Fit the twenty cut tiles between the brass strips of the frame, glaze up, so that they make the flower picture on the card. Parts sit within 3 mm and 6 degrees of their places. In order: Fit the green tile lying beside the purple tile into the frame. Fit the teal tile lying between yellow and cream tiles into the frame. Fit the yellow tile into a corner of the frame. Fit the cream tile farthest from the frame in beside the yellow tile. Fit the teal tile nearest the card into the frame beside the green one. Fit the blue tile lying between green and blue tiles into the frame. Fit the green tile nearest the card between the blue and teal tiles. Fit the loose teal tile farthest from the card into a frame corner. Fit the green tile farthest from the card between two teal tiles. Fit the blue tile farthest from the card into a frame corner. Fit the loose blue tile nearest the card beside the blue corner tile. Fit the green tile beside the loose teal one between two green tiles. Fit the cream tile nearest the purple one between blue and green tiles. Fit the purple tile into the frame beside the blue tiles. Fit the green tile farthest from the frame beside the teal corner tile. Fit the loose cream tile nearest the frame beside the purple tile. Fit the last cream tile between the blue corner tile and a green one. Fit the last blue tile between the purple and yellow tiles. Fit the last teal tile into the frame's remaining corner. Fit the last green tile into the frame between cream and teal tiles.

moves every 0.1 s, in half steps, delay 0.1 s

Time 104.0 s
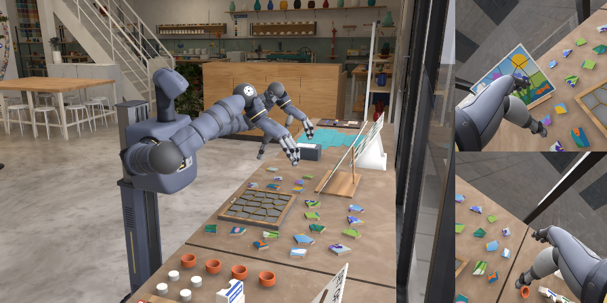C517 R537596532500600500591500459096t515488623i521606624m504606625r487607622l472604602e455584499 L574612657500600500409500541096t515512623i521394624m504394625r487393622l472396602e526610727

hold
R500496500 L500496500
R500490500e500490500 L500490500e500490500
R500480500e500480500 L500480500e499480502
R497470501e500470500 L498470499e499470502
R497462501e500464500 L498462499e500464500
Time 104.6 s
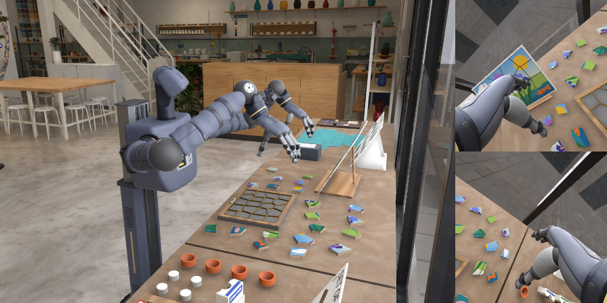C517 R537592532500600500591500459096t515488623i521606624m504606625r487607622l472604602e455580500 L574607657500600500409500541096t515512623i521394624m504394625r487393622l472396602e526606727

R500454500e502458501 L498454499e503458497
R500448500e501452503 L500446500e504454495
R500452500e499454502 L500452500e503456497
R500462500e500462500 L500462500e500462500
R500464500e500464500 L500464500e499464502
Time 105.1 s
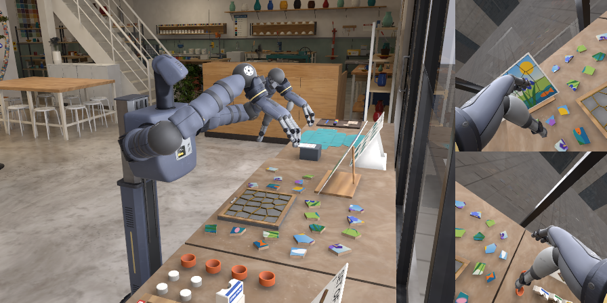C517 R537580532500600500591500459096t515488623i521606624m504606625r487607622l472604602e456568500 L573595657500600500409500541096t515512623i521394624m504394625r487393622l472396602e527595726

R500464500e500464500 L500464500e500464500
R500464500e500464500 L499464502e500464500
R500462500e500464500 L500464500e500464500
R498462499e500464500 L500462500e500464500
R498462499e500464500 L500462500e500464500
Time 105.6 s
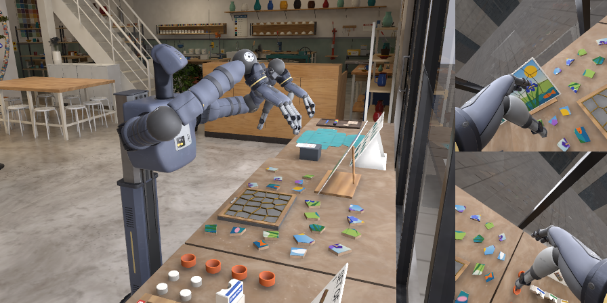C517 R537571532500600500591500459096t515488623i521606624m504606625r487607622l472604602e456560500 L574586657500600500409500541096t515512623i521394624m504394625r487393622l472396602e527587726

R500468500e499464497 L500466500e499464502
R500464500e499460497 L500464500e497460501
R500456500e500456500 L500454500e500456500
R500456500e500458500 L500456500e500456500
R500458500e500458500 L498460499e499458502
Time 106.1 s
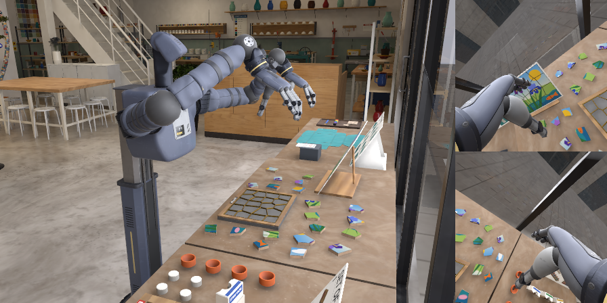C517 R537559532500600500591500459096t515488623i521606624m504606625r487607622l472604602e456547500 L574574657500600500409500541096t515512623i521394624m504394625r487393622l472396602e527574726

R500460500e500458500 L499460502e499458502
R498456499e500458500 L500456500e500458500
R498458499e500460500 L500458500e500458500
R500460500e500460500 L498460499e500460500
R500460500e500460500 L500460500e500462500
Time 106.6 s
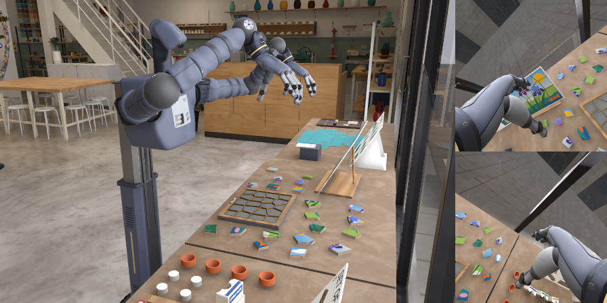C517 R537548532500600500591500459096t515488623i521606624m504606625r487607622l472604602e456536500 L573563657500600500409500541096t515512623i521394624m504394625r487393622l472396602e527563727

R500460500e500460500 L500460500e500460500
R500462500e500460500 L500460500e500460500
R500466500e499462497 L500464500e497462503
R500472500e497466497 L500474500e494464506
R498482499e499478497 L498484499e496476505
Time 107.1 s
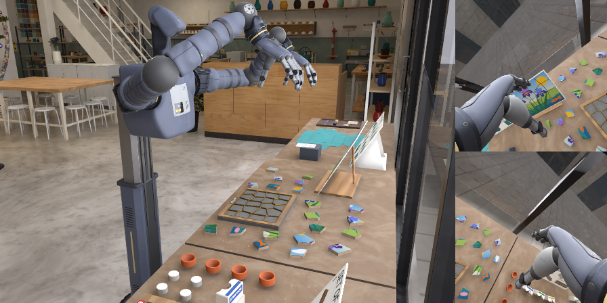C517 R537538532500600500591500459096t515488623i521606624m504606625r487607622l472604602e455526500 L574553657500600500409500541096t515512623i521394624m504394625r487393622l472396602e526552727

L498492499
R500498500
hold
hold
hold
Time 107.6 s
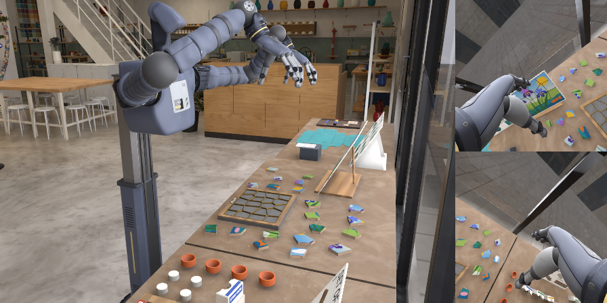C517 R537537532500600500591500459096t515488623i521606624m504606625r487607622l472604602e455525499 L574552657500600500409500541096t515512623i521394624m504394625r487393622l472396602e526551727

L485498507500508500500
L470498513500518500500
L454500522500530500500
L441500528500538500500
L440498530500536500500
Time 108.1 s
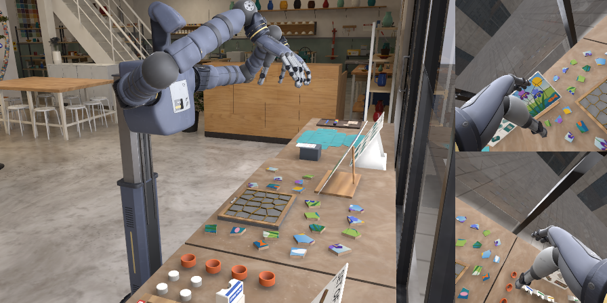C517 R537537532500600500591500459096t515488623i521606624m504606625r487607622l472604602e455525499 L566552660500600500417500555096t515512623i521394624m504394625r487393622l472396602e521551732

L446498525500532500500
L460498516499524502500
L476498508499516502500
L490500503
L499500502
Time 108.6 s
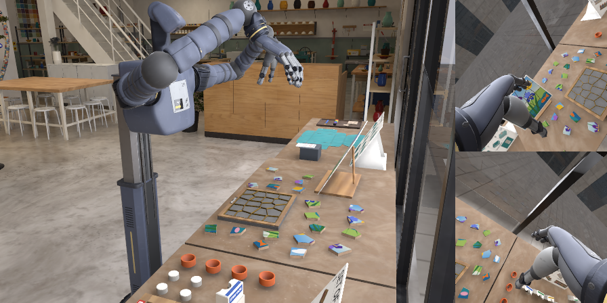C517 R537537532500600500591500459096t515488623i521606624m504606625r487607622l472604602e455525499 L555552665500600500432500573096t515512623i521394624m504394625r487393622l472396602e508547742

hold
hold
hold
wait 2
R487500489
R470500477
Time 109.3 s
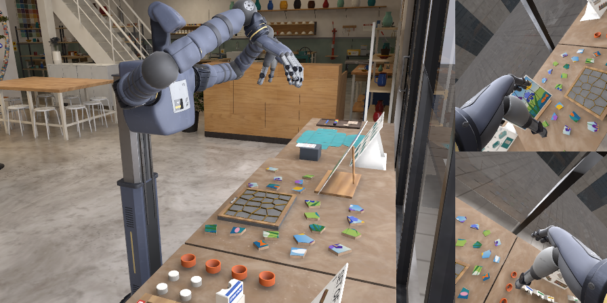C517 R537537532500600500591500459096t515488623i521606624m504606625r487607622l472604602e454525499 L555552665500600500432500573096t515512623i521394624m504394625r487393622l472396602e508547742

R449500458
R432500446
R419498435
R414498431
R416500432
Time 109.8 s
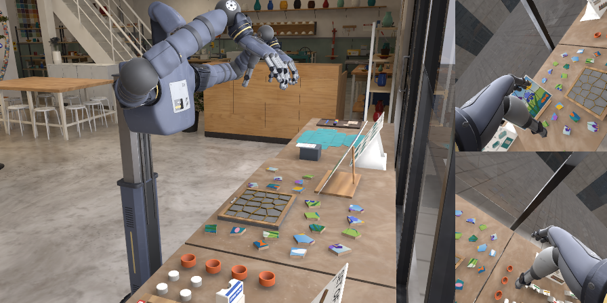C517 R520537518500600500591500459096t515488623i521606624m504606625r487607622l472604602e435530491 L555552665500600500432500573096t515512623i521394624m504394625r487393622l472396602e508547742

R421500436
R435500445
R448500456
R462500469
R477500481
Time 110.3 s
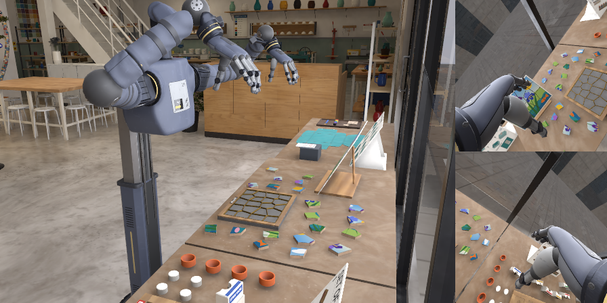C517 R502537503500600500591500459096t515488623i521606624m504606625r487607622l472604602e418535488 L555552665500600500432500573096t515512623i521394624m504394625r487393622l472396602e508547742

R490500492
hold
R500498500
hold
hold
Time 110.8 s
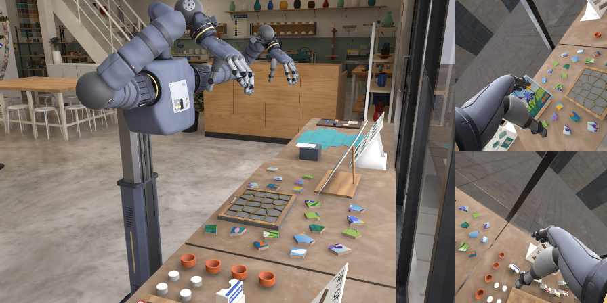C517 R500537501500600500591500459096t515488623i521606624m504606625r487607622l472604602e416536488 L555552665500600500432500573096t515512623i521394624m504394625r487393622l472396602e508547742

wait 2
Li501500500r500508501l500501501
Li502500500m501500500r500538496l502520507
Li502500500m502500500r502562471l505552498
Lr502552451l507561471
Lr503524452l505539452
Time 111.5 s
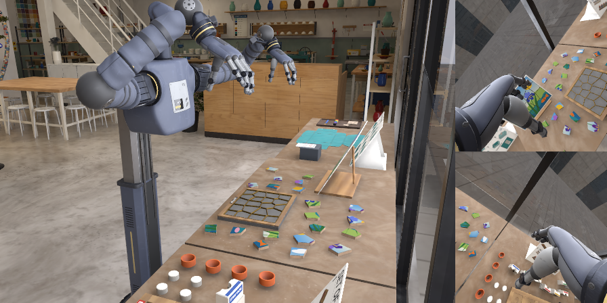C517 R500537501500600500591500459096t515488623i521606624m504606625r487607622l472604602e417536488 L555552665500600500432500573096t515512623i523395624m505394625r488449604l475437606e508547742

Lr501504474l502512465
Ll500499484
Ll500499496
L501490503t500492501i500511501m500508500r500500499l500499497
L503472503t500488501i500515501m500512500
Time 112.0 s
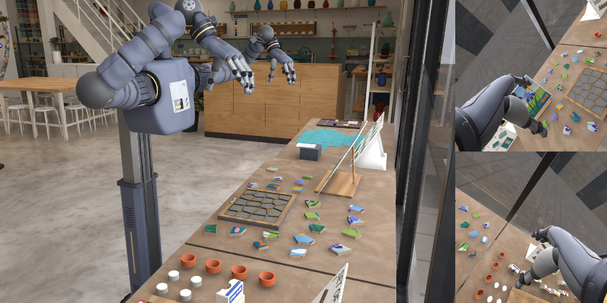C517 R500537501500600500591500459096t515488623i521606624m504606625r487607622l472604602e417536488 L555552665500600500432500573096t515512623i523395624m506394625r490460567l478461561e509548742

L517458511t500487501i501513500m500512500
L538458524500496500500t500488500i501510500m500512500
L559470538500494500500t500494500i500505500m500506500
L577484551500492500500t500495500i500503500m500505500
L578496554500492500500t500497500i500501500m500501500
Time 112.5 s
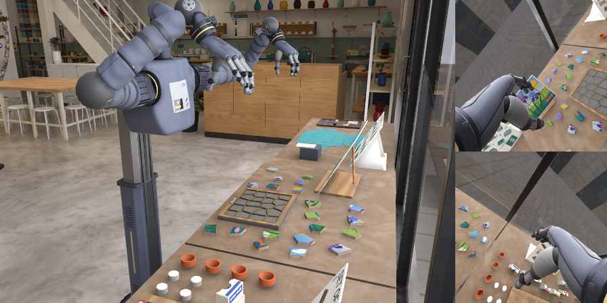C517 R500537501500600500591500459096t515488623i521606624m504606625r487607622l472604602e417536488 L565543672500600500430500571067t515494624i524414625m506411625r490460566l478461560e516549737

L568504548500492500500t500493500i500504500m500503500r500499498l501500498
L555522537501494498500t500499500i500501500m500501500r500499500l501500500
L541550528501494498500m500502500r500500501
L532578522t500502500i500498500
L529600521501496498500i500499500
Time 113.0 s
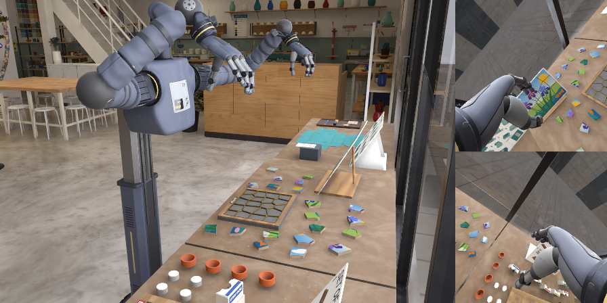C517 R500537501500600500591500459096t515488623i521606624m504606625r487607622l472604602e417536488 L581550682500600499425500566061t515491624i524416625m506414625r490460566l479461560e513550739

L526614518
L522620516500498500500
L519620511500498500500
L517620511
L516622510499498497500
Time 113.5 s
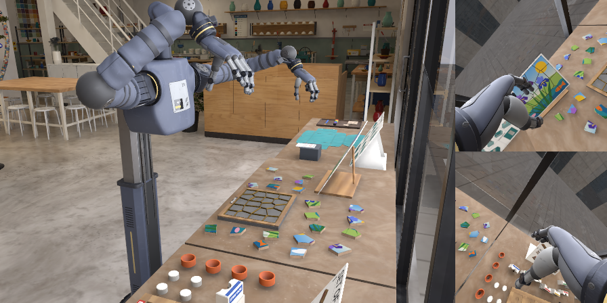C517 R500537502500600500591500459096t515488623i521606624m504606625r487607622l472604602e417536488 L587582687499600500424500565061t515492624i524415625m506415625r490460566l479461560e504548745

L516622510498496499500
L516620510
L514622509
L514622509501498498500
L514622509
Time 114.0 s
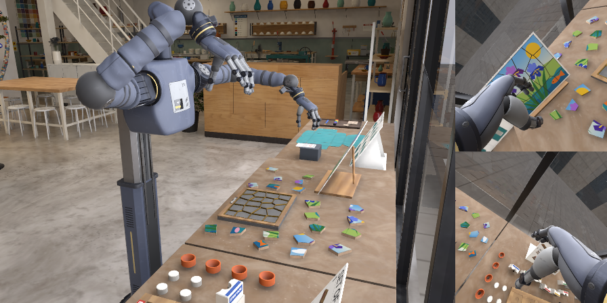C517 R500537502500600500591500459096t515488623i521606624m504606625r487607622l472604602e417536488 L591615689499600499423500564061t515492624i524415625m506415625r490460566l479461560e506554743

L512620508e524540481
L512620508500498500500
L514618507
L512620508
L510608508501498498500
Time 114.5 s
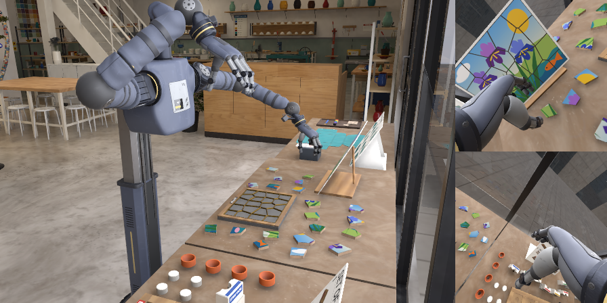C517 R500537501500600500591500459096t515488623i521606624m504606625r487607622l472604602e417536488 L595648692499600499422500563061t515492624i524415625m506415625r490460566l479461560e512568736

L509590505
L507568505
L503544503
L502524501
L500510500
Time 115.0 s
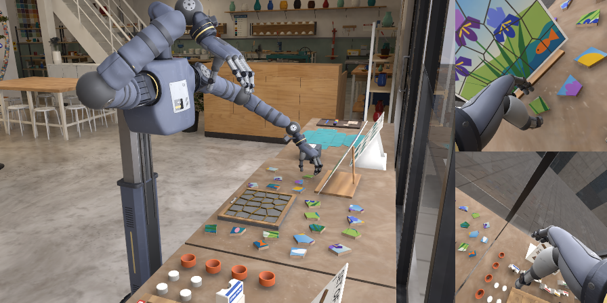C517 R500537501500600500591500459096t515488623i521606624m504606625r487607622l472604602e417536488 L597667693500600499421500562061t515492624i524415625m506415625r490460566l479461560e514580730

hold
hold
hold
L502512501
L503524499
L501526498
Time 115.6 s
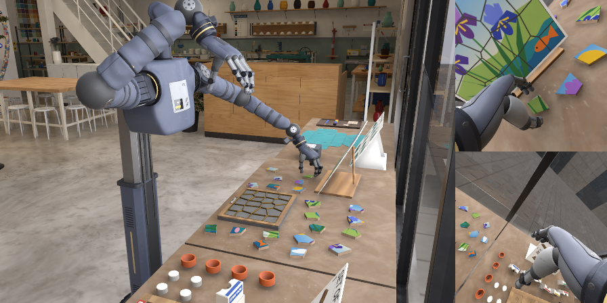C517 R500537501500600500591500459096t515488623i521606624m504606625r487607622l472604602e417536488 L597670693500600500421500562061t515492624i524415625m506415625r490460566l479461560e515582729

L500518500
L500514500
L499510502
L497510501502500501500
hold
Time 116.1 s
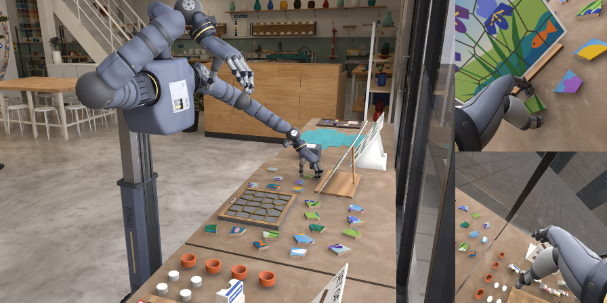C517 R499537501500600500591500459096t515488623i521606624m504606625r487607622l472604602e417536488 L598673693501600500421501562062t515492624i524415625m506415625r490460566l479461560e515584727

Lm501500500
hold
L497508501t499499500
L497502501m500499501
L498498499
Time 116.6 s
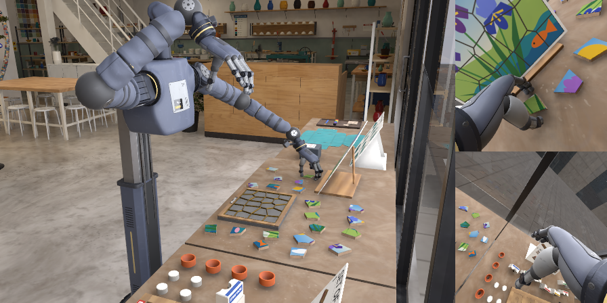C517 R500537501500600500591500459096t515488623i521606624m504606625r487607622l472604602e417536488 L598673693500600500421500562062t515492624i524415625m507415625r490460566l479461560e515584727

L498496499
hold
L500498500
hold
hold
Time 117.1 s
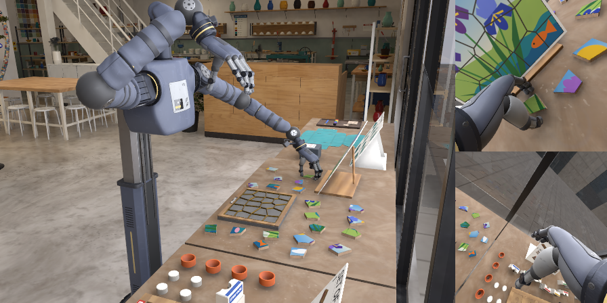C517 R500537501500600500591500459096t515488623i521606624m504606625r487607622l472604602e417536488 L597672693500600500421500562062t515491624i524415625m506414626r490460566l479461560e515583728

hold
Lt500491500i500509500m500509499
Lt500488500i500512500m500512499
Lt500489500i500512500m500512500
Lt500490500i500505500
Lt500498500i500502500m500505500
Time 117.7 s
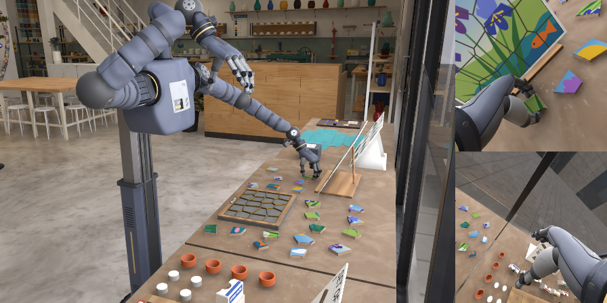C517 R500537501500600500591500459096t515488623i521606624m504606625r487607622l472604602e417536488 L597672693500600500421500562038t514480625i524427626m506428626r490460566l479461560e515583728

Lt501500499i500502499m500501499
Lt501496499i499505499m500503499r500500498l500500498
Lt501494499m500502499r500500497
Lt501493499r500500497l500500497
Lt501493499i500504500m500502500r500500497
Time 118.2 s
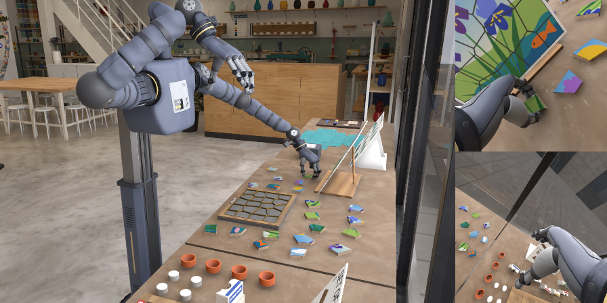C517 R500537501500600500591500459096t515488623i521606624m504606625r487607622l472604602e417536488 L597672693500600500421500562037t515480624i524428625m506429625r490460564l479461558e515583728

Lr500500497l501500498
Lt500493499r500500497l501499498
Lm500503499r500500497l500499498
L498490499
L494470494i499505499r500499498l500500498e500470517
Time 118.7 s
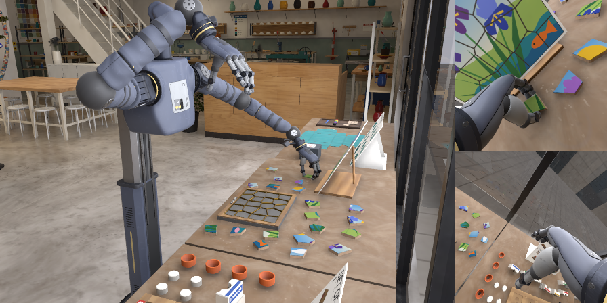C517 R500537501500600500591500459096t515488623i521606624m504606625r487607622l472604602e417536488 L597672693500600500421500562036t515480624i524428626m507429625r490460559l479460554e515582728

L481452481500498500500
L460444462
L441448445500498500500t501493499r499499499l500499499
L432458435
L426468427497496501500
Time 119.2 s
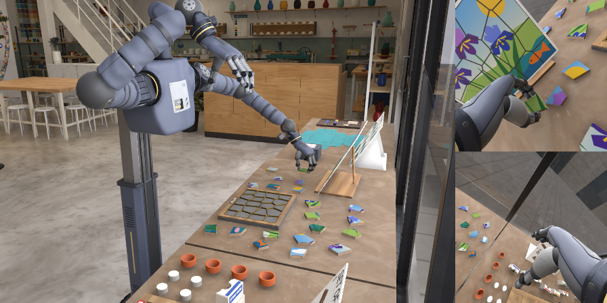C517 R500537501500600500591500459096t515488623i521606624m504606625r487607622l472604602e417536488 L588660683501600501421500561036t514480624i523429625m507429625r490459558l478459552e513571735

L420474422
L417480417499496502500
L414486414500496500500
L410492413500496500500
L410498413500496500500
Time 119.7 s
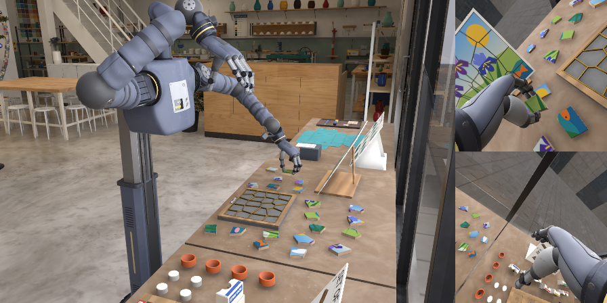C517 R500537501500600500591500459096t515488623i521606624m504606625r487607622l472604602e417536488 L563654659500600500418500558036t515480624i523429625m507429625r490458557l478459552e509571738

L412506413500496500500
L412512413500496500500
L412518413499496502500e503576456
L414522414499496502500e500582447
L421524423e492580444
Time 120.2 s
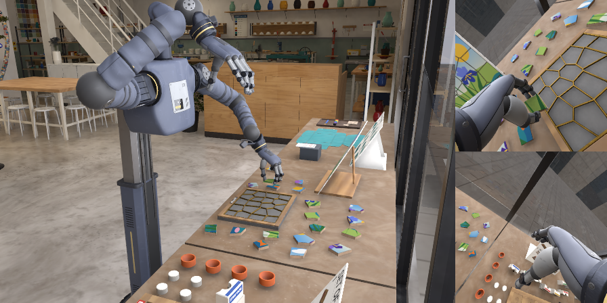C517 R500537501500600500591500459096t515488623i521606624m504606625r487607622l472604602e417536488 L539657635500600500416500555036t515480624i523429625m507429625r490458557l478459552e509590728

L434524436500498500500e487570448
L452524455
L470524472
L486518486
L495508496
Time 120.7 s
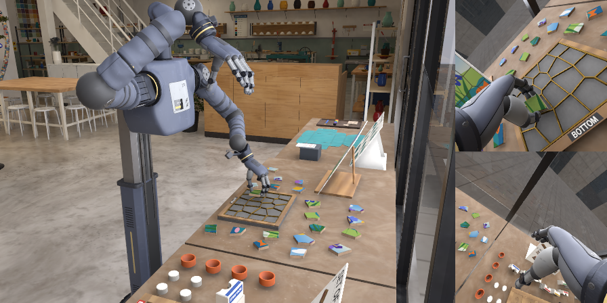C517 R500537501500600500591500459096t515488623i521606624m504606625r487607622l472604602e417536488 L528664624500600500416500554036t515480624i523429625m507429625r490458557l478459552e506603718

hold
hold
hold
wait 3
L504502499500494500500
L506506500500488500500
